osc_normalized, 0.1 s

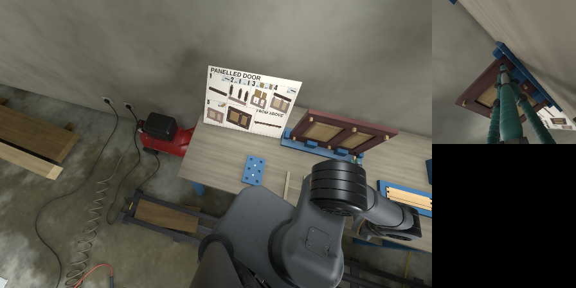R 597 -184 869, 94 32 -14, -14 -4 -99, 12. Base. Camera -11 201 1716, 33 23 -91, 57 -82 0

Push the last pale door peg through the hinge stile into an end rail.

[0.000, -0.002, 0.001, 0.000, 0.000, 0.000, 1.00, 0.000, 0.000, 0.000]
